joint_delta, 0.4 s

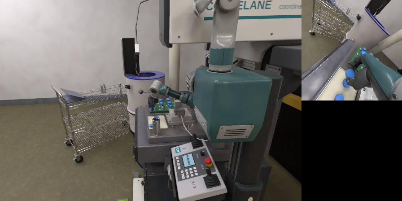R joints -31 42 50 107 21 -86 55, 261 -638 85, 0 0 -100, 17 -99 0, 24, tips 15 27 124, 23 66 125, 7 66 125, -9 40 59, -21 40 53. Torso joints 788. Base. Camera 293 559 610, -2 -93 -36, -100 3 -3

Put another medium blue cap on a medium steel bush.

R457505628417565549377485t501512497i499494498m500496499r499501498l500501499 B500500500
